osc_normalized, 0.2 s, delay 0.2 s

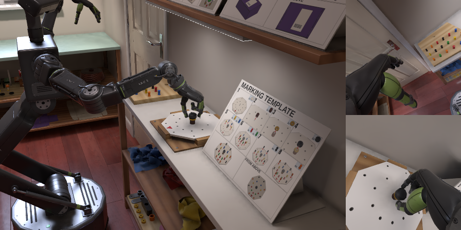R 553 -559 74, -1 0 -100, 95 -32 -1, 23, tips 13 21 124, 17 72 125, 6 45 70, -10 42 62, -22 41 56. L 287 175 343, 0 0 -100, -100 0 0, 96, tips 15 12 123, 21 -106 124, 4 -106 125, -13 -107 122, -28 -104 102. Base. Camera -25 -1737 685, 35 84 -42, 92 -38 0

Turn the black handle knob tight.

[0.000, -0.002, -0.002, 0.000, 0.000, 0.000, 0.88, 0.014, 0.030, 0.002, -0.009, -0.028, -0.005, 0.000, 0.000, 0.000, 0.000, 0.000, 0.000, 0.000, 0.000, 0.000, 0.000, 0.000, 0.000, 0.000, 0.000, 0.000, -1.00, 0.000, 0.000, 0.000, 0.000, 0.000, 0.000, 0.000, 0.000, 0.000, 0.000, 0.000, 0.000, 0.000, 0.000, 0.000, 0.000, 0.000, 0.000]
